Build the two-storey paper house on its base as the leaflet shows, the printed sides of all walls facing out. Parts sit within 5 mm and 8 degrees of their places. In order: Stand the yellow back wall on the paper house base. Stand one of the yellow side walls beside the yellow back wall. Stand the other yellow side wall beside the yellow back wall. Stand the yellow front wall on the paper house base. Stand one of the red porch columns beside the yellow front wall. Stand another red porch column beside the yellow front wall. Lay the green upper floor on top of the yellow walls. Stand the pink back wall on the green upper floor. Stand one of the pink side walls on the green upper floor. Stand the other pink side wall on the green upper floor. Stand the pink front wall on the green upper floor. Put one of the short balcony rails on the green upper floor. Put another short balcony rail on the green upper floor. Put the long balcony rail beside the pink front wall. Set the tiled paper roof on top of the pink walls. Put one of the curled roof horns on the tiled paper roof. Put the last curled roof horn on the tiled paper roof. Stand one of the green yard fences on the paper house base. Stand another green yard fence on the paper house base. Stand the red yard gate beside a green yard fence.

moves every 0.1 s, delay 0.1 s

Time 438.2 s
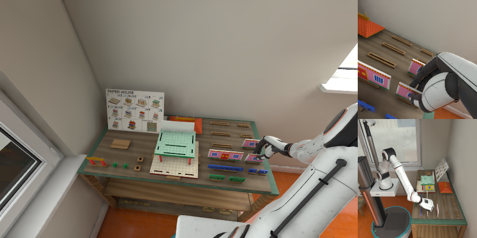C544 R617690372475597503511499599007t522550676i534580678m509577678r486557594l470555585e584550292

Rt500501500i500499500m500499500
Rt500507498i499498499m500497498r500500499l500500499
Rt501514495i498495497m499494496r500500496l501500496
Rt502518493i498492496m499491495l501501496
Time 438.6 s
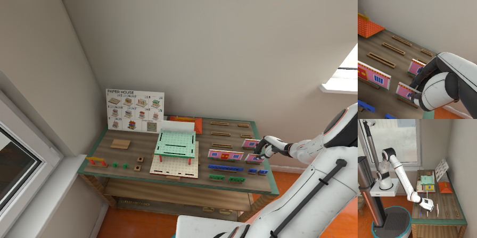C544 R617690372475597504511499599003t522552677i534577678m509576678r486557593l470555584e584550292

Rt502517494r500500496l501501496
Rm500491496r500500496l501501496
Rr500500496
Rr500501496l500501497
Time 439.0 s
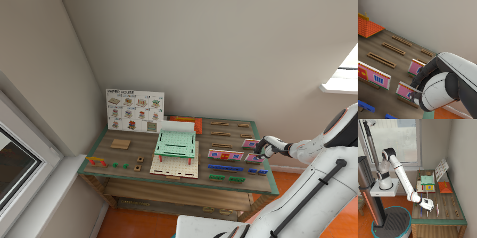C544 R617690372475597504511499599001t522554676i533576677m509576677r486557588l470556579e584550292

R500498500r500501496l500501497
R500491500
R499482500r499501497l500501497
R497471504499502500500
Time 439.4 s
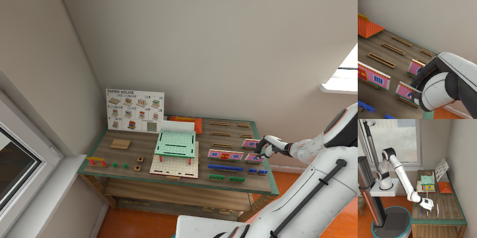C544 R617688372475597504511499599001t522554676i533576677m509575678r486558583l470557575e584549292

R494462511498505500500i498492498m499491496r499502498l500501498
R488460520497510500500
R482464526496513500500
R475471527495513499500r500502499
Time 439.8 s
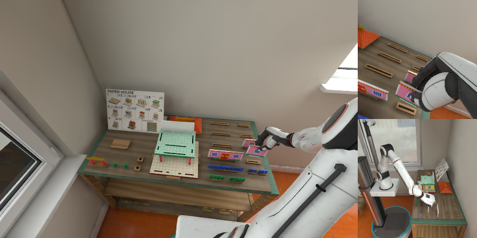C544 R614674377475597503520502598001t522554676i533576678m509575678r486559580l469559573e575543288

R471475525495512499500
R466478521496510500500
R462480517497508500500
R457481513497507500500
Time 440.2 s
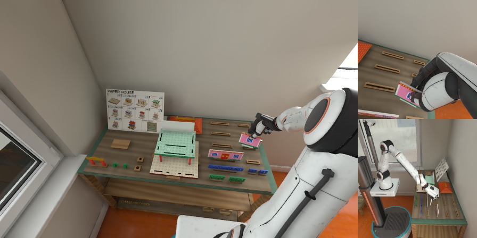C544 R602663388476597501537509592001t522554676i533576678m509575678r486561580l469559572e563538286

R453481509496505501500
R450482505496504501500
R448483503497504500500
R446484501497504500500
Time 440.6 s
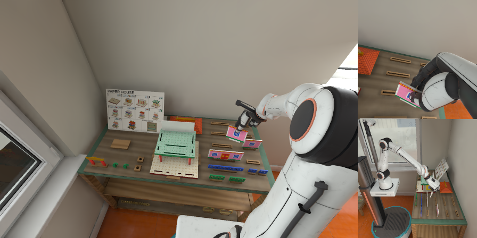C544 R581655393475597498545514588001t522554676i533576678m509575678r486561580l469559572e553534281

R445486499497504501500
R445487497497505501500
R445488496498507500500
R446490495498508499500
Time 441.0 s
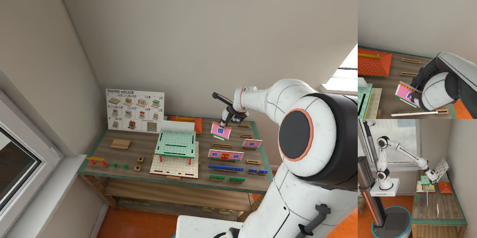C544 R557648393475597496552517584001t522554676i533576678m509575678r486561580l469559572e545532275

R445491494498510500500
R445493494498513500500
R444494494498516499500
R446497494498519498500
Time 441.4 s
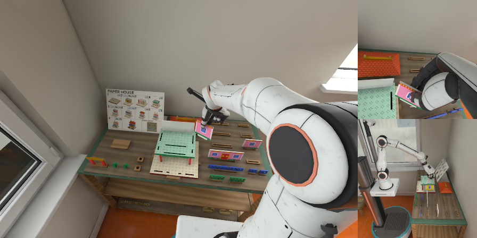C544 R533644391477597498565517574001t522554676i533576678m509575678r486561580l469559572e540531272

R444499494498522498500
R445502495499524499500
R444504497500526498500
R445508499502527497500
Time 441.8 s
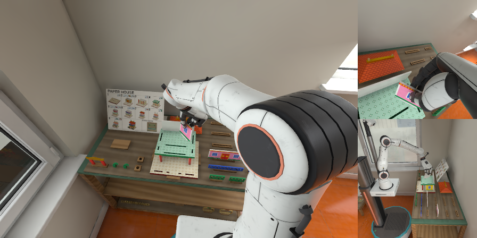C544 R509643390481598505586515549001t522554676i533576678m509575678r486561580l469559572e532533279

R447511501503527497500
R449514505505526496500
R452516509506524495500
R462516509506519495500
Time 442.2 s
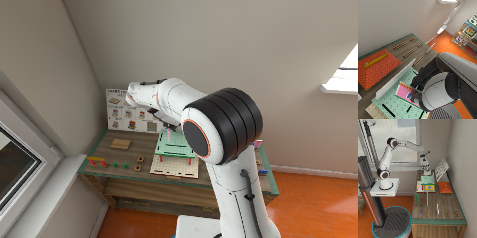C544 R486647391492598517599506510001t522554676i533576678m509575678r486561580l469559572e514544294

R474513508506513496500t500516495m499491495l500501500
R488508505503506499500
R497503501
R502500499500500501500
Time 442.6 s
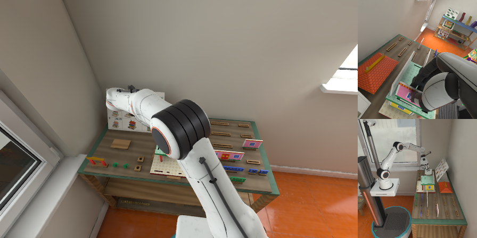C544 R474652395504597526599499489001t522553676i533576678m509575677r486561580l469560572e501556303

hold
hold
R501501501500499500500
R501502502500499499500
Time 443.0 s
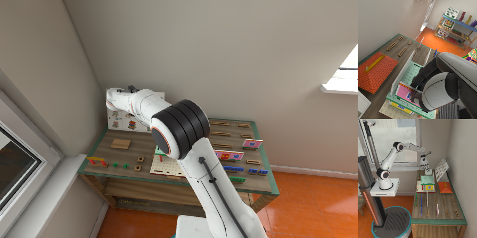C544 R474653395503597526599500489001t522554676i533576678m509575677r486561580l469560572e501556303

R502503503500499498500
R502503503500499497500
R502504503501498497500
R501503503501498498500
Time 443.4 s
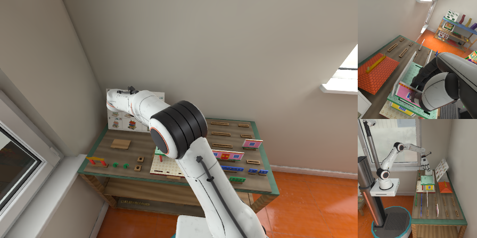C544 R474654397506596526600497491001t522554676i533576678m509575677r486561580l469560572e500558304

R501503501
R501504499
R501505499
R501505499
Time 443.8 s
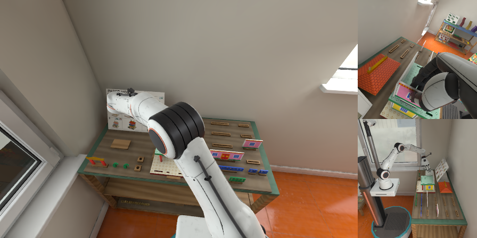C544 R475656398507596526600495492001t522554676i533576678m509575677r486561580l469560572e499559305

R501504499
R501503499
R501503499
R501503498
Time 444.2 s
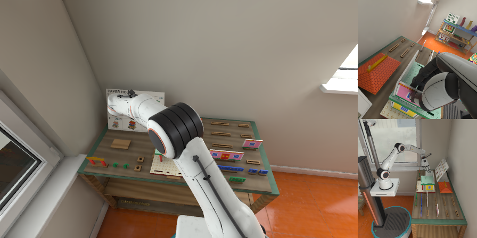C544 R475659398507596527600495492001t522553676i533576678m509575677r486561580l469560572e499560306

hold
R501499499
hold
hold
Ri499493497
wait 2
R502499499
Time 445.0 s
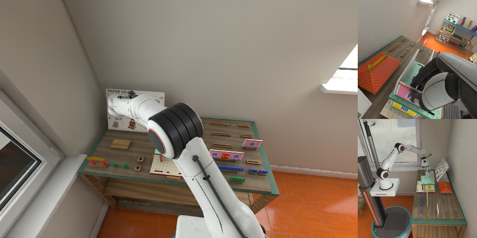C544 R475660398507596526600495492001t522554676i534576678m509575677r486561580l469560572e499560306

hold
R502499499
hold
hold
Rt500510497i499496498m499494497
